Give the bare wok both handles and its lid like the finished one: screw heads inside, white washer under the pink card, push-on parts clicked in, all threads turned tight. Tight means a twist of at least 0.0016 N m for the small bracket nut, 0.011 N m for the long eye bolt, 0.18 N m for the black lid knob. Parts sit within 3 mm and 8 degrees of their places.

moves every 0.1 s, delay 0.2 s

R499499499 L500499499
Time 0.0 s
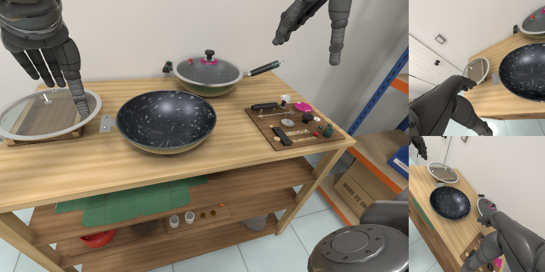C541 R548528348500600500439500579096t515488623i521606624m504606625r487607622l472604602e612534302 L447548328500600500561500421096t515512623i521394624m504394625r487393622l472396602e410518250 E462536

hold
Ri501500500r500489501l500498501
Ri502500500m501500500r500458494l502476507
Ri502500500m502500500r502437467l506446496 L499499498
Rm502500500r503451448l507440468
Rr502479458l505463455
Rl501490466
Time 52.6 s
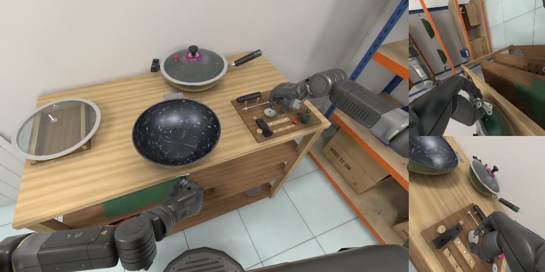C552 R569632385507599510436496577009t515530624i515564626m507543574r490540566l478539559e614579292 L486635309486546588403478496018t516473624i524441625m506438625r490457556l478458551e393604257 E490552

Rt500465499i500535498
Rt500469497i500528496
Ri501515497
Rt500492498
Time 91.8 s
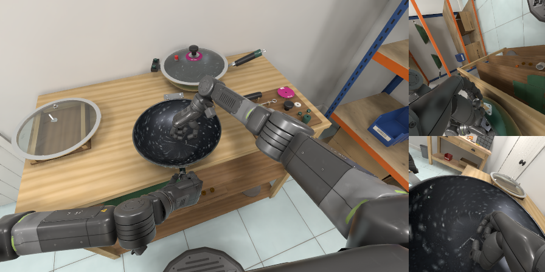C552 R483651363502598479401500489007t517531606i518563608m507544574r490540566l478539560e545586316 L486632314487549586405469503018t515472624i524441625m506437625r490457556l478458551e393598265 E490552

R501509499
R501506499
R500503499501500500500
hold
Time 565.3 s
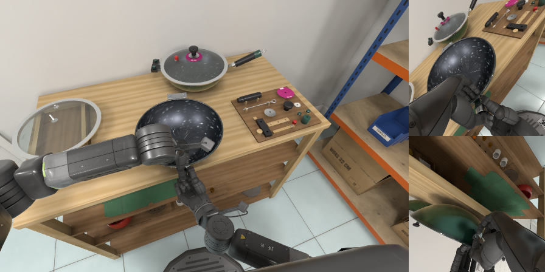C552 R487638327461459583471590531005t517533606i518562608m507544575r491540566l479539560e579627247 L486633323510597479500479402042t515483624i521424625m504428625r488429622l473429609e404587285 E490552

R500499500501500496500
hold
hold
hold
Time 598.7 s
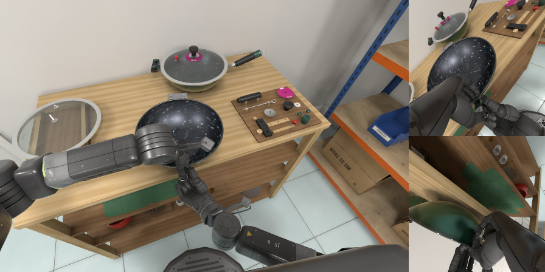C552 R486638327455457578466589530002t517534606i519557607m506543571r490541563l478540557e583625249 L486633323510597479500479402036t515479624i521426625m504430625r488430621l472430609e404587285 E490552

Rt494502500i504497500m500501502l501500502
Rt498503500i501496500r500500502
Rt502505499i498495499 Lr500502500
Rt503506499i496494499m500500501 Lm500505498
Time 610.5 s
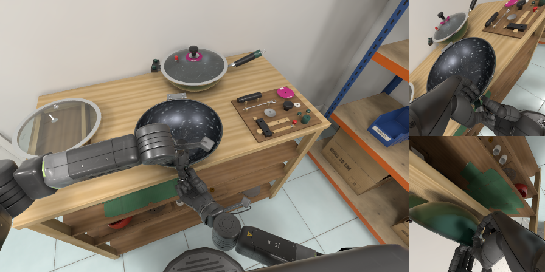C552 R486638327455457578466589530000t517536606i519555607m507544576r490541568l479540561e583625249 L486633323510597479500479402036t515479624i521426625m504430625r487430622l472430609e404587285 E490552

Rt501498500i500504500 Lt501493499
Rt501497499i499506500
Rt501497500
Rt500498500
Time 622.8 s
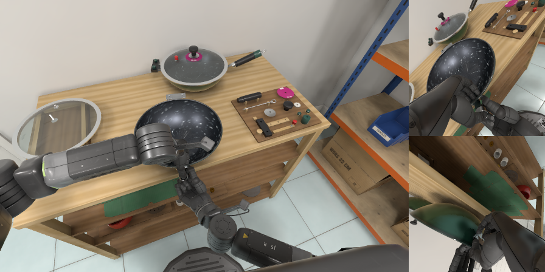C552 R487638327459458581470590531003t517534606i518560608m507543574r490541566l479539560e581626248 L486633323511597479499479402035t515479624i521426625m503431625r487432621l472430609e405587286 E490552

Rt500497500i500495500
Ri500499500
Rt500500499i500499499m500500498r500500498l500500498
Rm500500497r500500497
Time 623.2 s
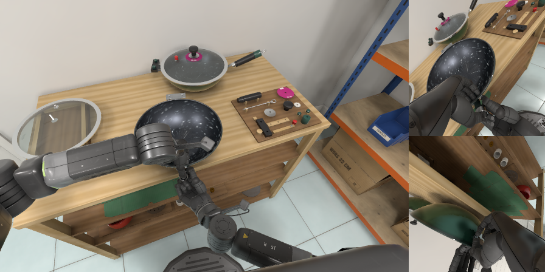C552 R487638327459458581470590531000t518535607i519555608m507543574r490540566l479539560e581626248 L486633323511597479499479402035t515478624i521426625m503431625r487432621l472430609e404587286 E490552

Rt500502499i500498499m500500497r500500497l500500497
Rt500502499m500500497r500500497
Rl501501498
Rm500500498r500501498
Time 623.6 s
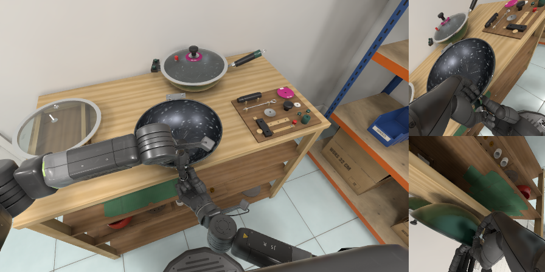C552 R487638327459458581470590531000t518536606i519556608m507543571r490540563l478539557e581626248 L486633323511597479499479402035t515478624i521426625m503431625r487432621l472430609e405587286 E490552

Rt500501500
Rl500500499
hold
Lt499493499
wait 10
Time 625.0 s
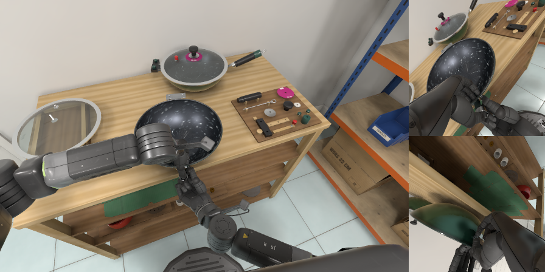C552 R487638327459458581470590531000t518536606i519556608m507543569r490541561l479540555e581626248 L486633323511597479499479402035t515478624i521426625m503431625r487431621l472430609e405587286 E490552

Ri500500499m500500501r500500501l500500501
Rt500498500i500504500m500500503r500500502l500500502
Rt499497500i501505500r500500503
Rt497498500i504503501m500500503r500500503l500500502 Lm501502500
Rt493500500i506500501m500500502l500500502
Rt491501500i507497500m500501502r500500502
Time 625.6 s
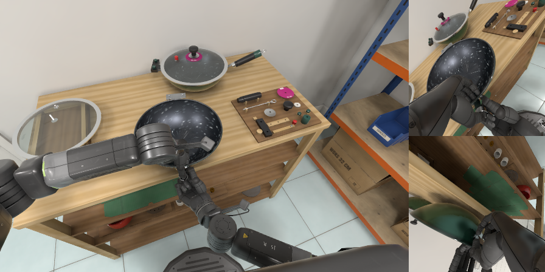C552 R487637327459458581470590531003t517534606i519559607m507543572r490541563l478540557e581626248 L486633323511597479499479402035t515478624i521426625m503431625r487431621l472430609e405587286 E490552

Rt494502500i505497500m500501502l501500502
Rt498503500i501496500r500500502
Rt502505499i498495499 Lt500492499
Rt503506499i496494499m500500501
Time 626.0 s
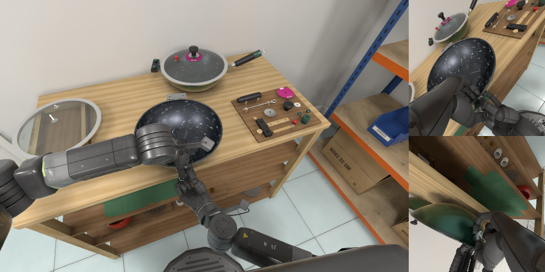C552 R487637327459458581470590531000t510535606i527556608m507544574r490541566l479540559e581626248 L486633323510597479500479402035t514479624i521426625m504431625r487431621l472430609e404587286 E490552

Rt503505499i497496499
Ri498498499
Rt502502499i498498498m500500501
Rt503502498i497498498r500500501l500500501
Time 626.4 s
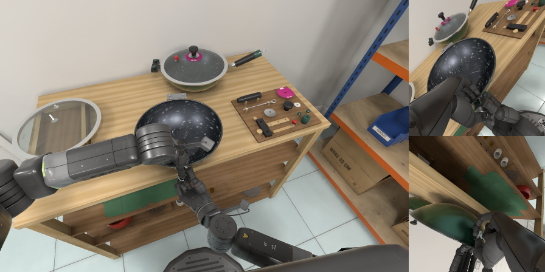C552 R487638327458458581470590531000t512538606i524553608m507544575r490541567l479540560e581626248 L486633323510597479500479402035t514479624i521426625m504431625r487431622l472430609e404587286 E490552

Rt504502498i497498498 Lt501492499
Rt504502499i497498499
Rt504502499
Ri498498499
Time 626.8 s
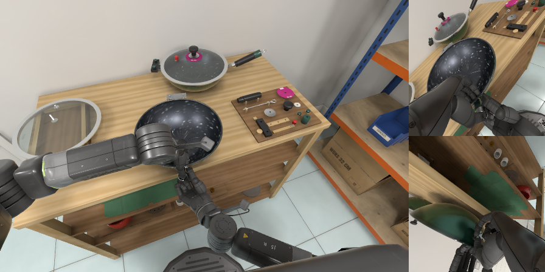C552 R487638327459458581470590531000t515537606i521554608m507544576r490541567l479540561e581626248 L486633323510597479500479402035t514479624i521427625m504431625r487431622l472430609e404587286 E490552

Rt503503498
Rt501499500i499502500
Rt500497500i499505500
Ri499505500
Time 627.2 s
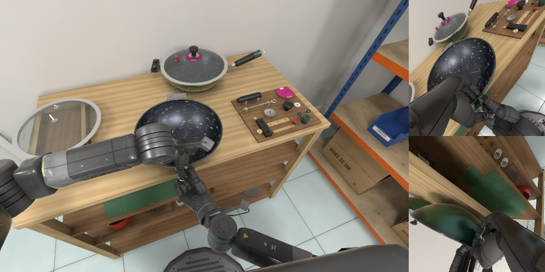C552 R487638327459458581470590531000t519537606i519555608m507544576r490541568l479540561e581626248 L485633323510597479500479402035t514479624i521427625m504431625r487431622l472430609e404587286 E490552

Rt497497500i502504500
Rt494499500i506501500
Rt491501500i508498500
Rt492502500i507497500
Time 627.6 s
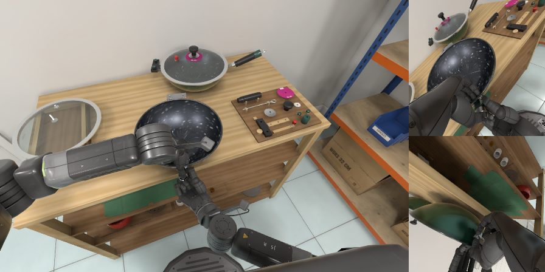C552 R487638327458458581470590531004t517533606i520560608m507544576r490541568l479540561e581626248 L486633323510597479499479402035t515479624i521427625m504431625r487431622l472430609e405587286 E490552

Rt496503500i503496500 Lm499503499
Rt500505499i499495499 Lt501492499
Rt502506499i496494499 Lt502492499
Rt503505499
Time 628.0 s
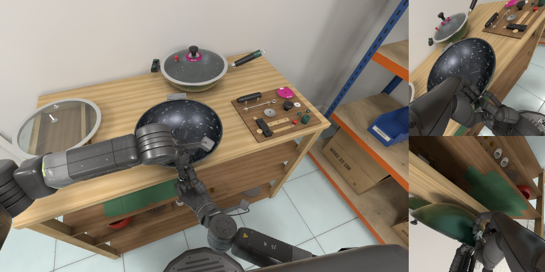C552 R487637327459458581470590531000t510535606i527556608m507544576r490541568l479540561e581626248 L486633323510597479499479402035t514479624i521427625m504431625r487431622l472430609e404587286 E490552

hold
Rt503503499i498498499
Rt503502499
Rt503502498i497498498
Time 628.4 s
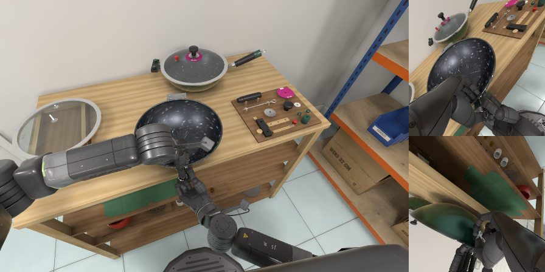C552 R487638327458458581470590531000t512538606i525554608m507544576r490541568l479540561e581626248 L486633323510597479499479402035t514479624i521427625m503431625r487431622l472430609e404587286 E490552

Rt504502498i497498498
Rt504502499i496498498
Rt504502499
hold
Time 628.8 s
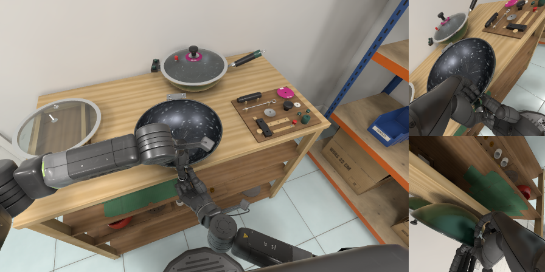C552 R487638327459458581470590531000t515537606i521554608m507544576r490541568l479540561e581626248 L485633323510597479499479402035t514479624i521427625m503431625r487431622l472430609e404587286 E490552

Ri500498499
Rt501500499i500500499
Rt500498500i499504500
Rt500496500i499505500
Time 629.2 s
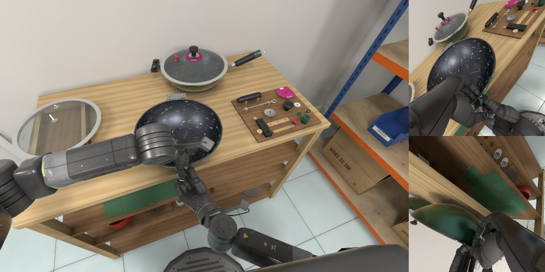C552 R487638327459458581470590531000t519537606i519555608m507544576r490541568l479540561e581626248 L485633323510597479499479402035t514479624i521427625m503431625r487431621l472430609e404587285 E490552

hold
hold
Rt499499500i500501500 Lm501502500
Rt499500500i501501500
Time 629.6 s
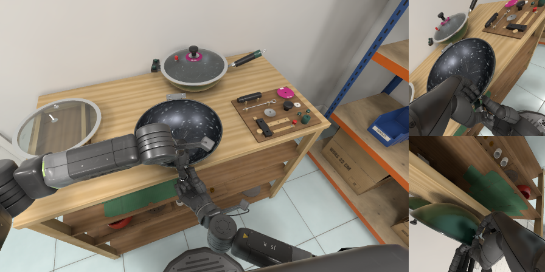C552 R487638327458458581470590531004t519533606i518560608m507544576r490541568l479540561e581626248 L486633323510597479499479402035t515479624i521427625m503431625r487431621l472430609e405587286 E490552

Rt500500501i500501500
Rt500499501i500502501m500500499r500499499
Rt499499501m499499498l500499499
Rt499499500i499502500 Lm500503499
Ri499502500
hold
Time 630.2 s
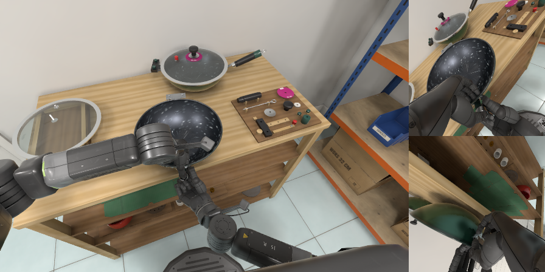C552 R487638327459458581470590531005t518532607i519561608m506544575r491540567l479540560e581626248 L486633323510597479499479402035t516478624i521426625m504431625r487431621l472430609e405587286 E490552

Rt500503500i500498500 Lt500493499
Rt500505500i500496500
Ri500496500
Ri500495500
Rt500497500i500495500
Ri500495500
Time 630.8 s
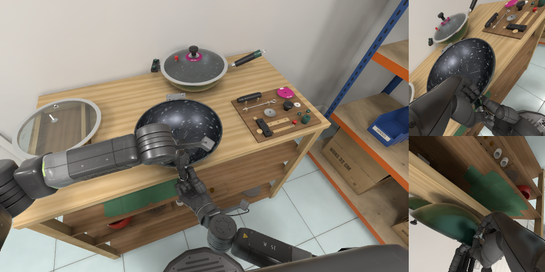C552 R487638327459458581470590531000t517536606i518559607m506543574r491540567l479539560e581626248 L486633323511597479499479402035t515478624i521426625m504431625r487431621l472430609e405587286 E490552

Rt500497500i500498500
Rt500502499i500499499m500501499r500500499l500500499 Lt499492499
Rm500500498r500500497l500500497
Ri500498499m500500497
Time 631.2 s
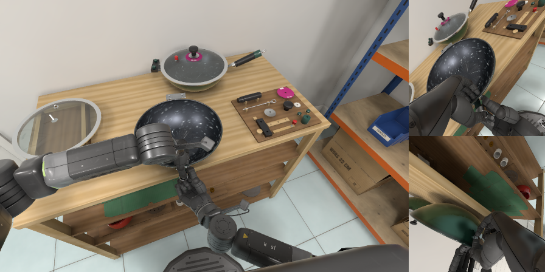C552 R487638327459458581470590531001t517533606i519555608m506543574r491540567l479539560e581626248 L486633323511597479499479402035t515478624i521426625m504431625r487431621l472430609e405587286 E490552

Rm500500497r500500497l500500497
Rt500501500m500500497r499500497l500501498
Rr499501498
Lr501502500
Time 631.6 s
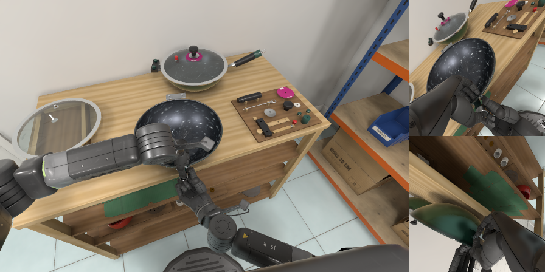C552 R487638327459458581470590531000t517535606i519556608m506543571r491540563l479539557e581626248 L486633323511597479499479402035t515478624i521426625m504431625r487431621l472430609e405587286 E490552

Rm500501499r500501499
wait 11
Rt500501499i500500499m500500501r500500501l500500501
Rt500498500i500504500m500500502r500500502l500500502
Rt499497500i501505500m500500503r500500503
Rt497498500i504503500m500500503r500500503l500500502
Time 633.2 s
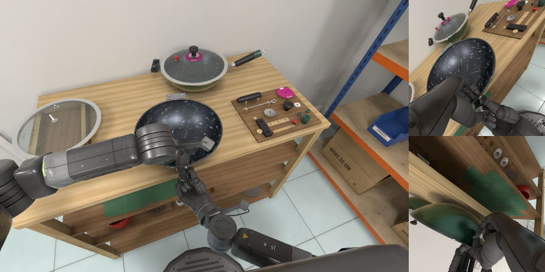C552 R487638327459458581470590531000t517536606i519556608m506544568r490541561l478540555e581626248 L486633323510597479499479402035t515478624i521426625m504431625r488431622l472430609e405587286 E490552

Rt493500500i506500500m500500503l500500502
Rt491501500i507497500r500500502
Rt494502500i505496500m500501502l501500502
Rt498503500i501496500
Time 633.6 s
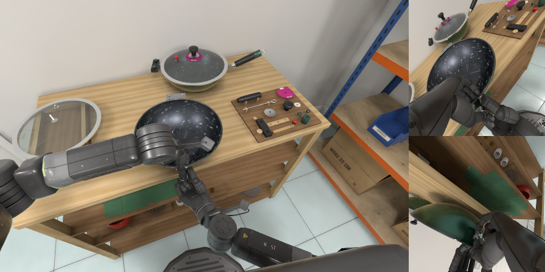C552 R487637327459458581470590531003t514534605i523559607m506544572r490541565l478540558e581626248 L486633323510597479499479402034t515478624i521426625m504431625r488431622l472430609e405587286 E490552

Rt501505500i497495500r500500501 Li500503500m500502500
Rt503506499i496495499m500500501 Lr500502499
Rt503505499r500500501
Rl500500501
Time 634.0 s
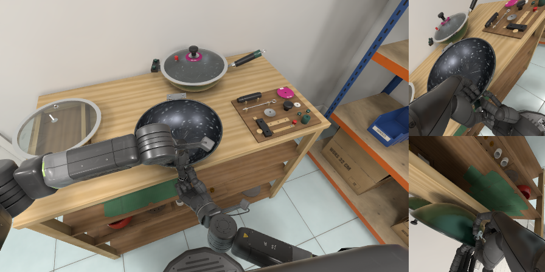C552 R487637327459458581470590531000t510536606i526554607m506545574r490541566l479540560e581626248 L486633323510597479500479402035t515479624i521426625m504431625r488431622l472430609e404587286 E490552

Rt502502499i498498499 Lr500501500
Rt503502499i497498499m500500501
Rt504502498i497498498
Ri497498498r500500501
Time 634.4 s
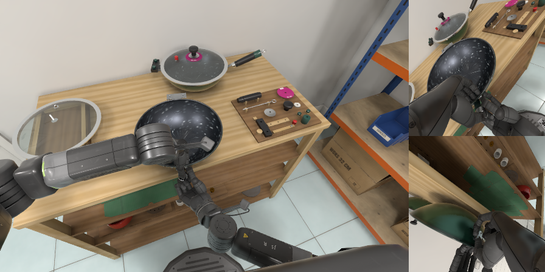C552 R487638327459458581470590531000t512538606i524554608m506545575r490541567l479540561e581626248 L486633323510597479500479402035t514478624i521426625m504431625r488431621l472430609e404587286 E490552

Rt504501499i497498498
Rt503502499 Lt502492498
Rt503502499
Rt501498500i500501500
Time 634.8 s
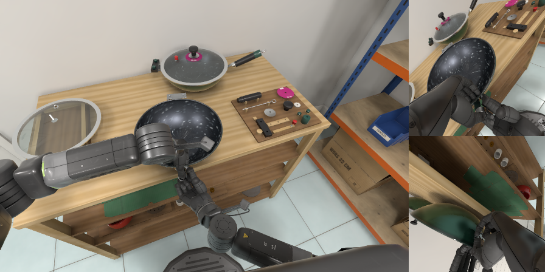C552 R487638327459458581470590531000t516537606i520555608m506545576r490541568l479540561e581626248 L485633323510597479500479402035t514478624i521426625m504431625r488431622l472430609e404587286 E490552

Rt501497500i500505500 Lt502492499
Ri499505500
Rt497498500i501504500 Lt501493499
Rt493500500i505501500
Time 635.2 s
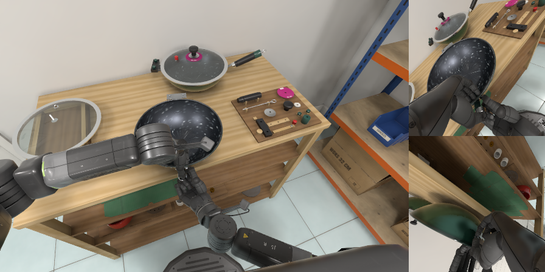C552 R487638327458458581470590531000t519535606i519556607m506545576r490541568l479540561e581626248 L486633323510597479499479402034t514478624i521426625m504431625r488431621l472430609e404587286 E490552

Rt490501500i508498500 Lm500503499
Rt492502500i507497500
Rt496502500i503496500
Rt500504500i499495500
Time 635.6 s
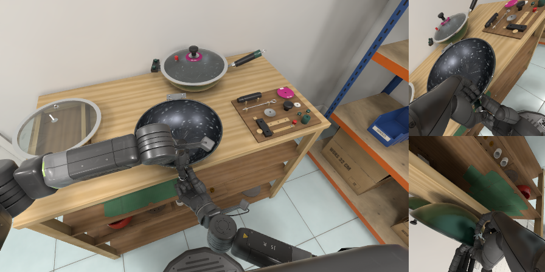C552 R487638327459458581470590531003t512534606i524559607m506545576r490541568l479540561e581626248 L486633323511597479499479402034t515478624i521426625m504431625r488431621l472430609e405587286 E490552

Rt503506499i497494499
Ri496496499 Lt502493499
Rt502504499
Rt502503499
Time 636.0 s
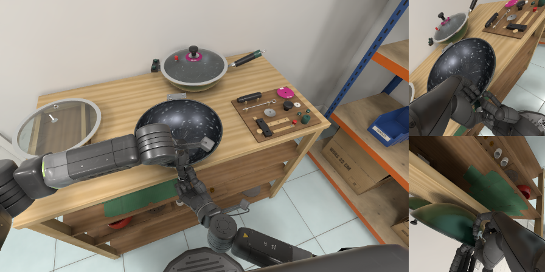C552 R487637327459458581470590531000t511537606i526553607m506545576r490541568l479540561e581626248 L486633323510597479499479402034t514478624i521426625m504431625r488431621l472430609e404587286 E490552

Rt503502499
Rt504502498i498498498
Ri497498498
Rt504502498i496498498
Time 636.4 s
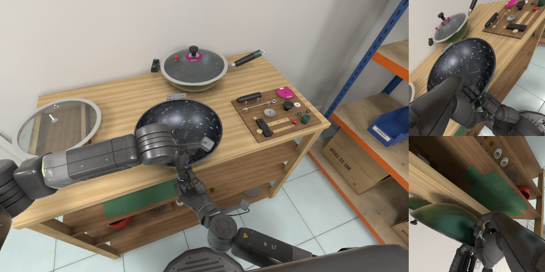C552 R487638327459458581470590531000t513538606i523554608m506545576r490541568l479540561e581626248 L486633323510597479499479402034t514478624i521426625m504431625r488431621l472430609e404587286 E490552

Rt504502499
Rt504502499i499498499
Rt502503499
Rt500500499i500500499
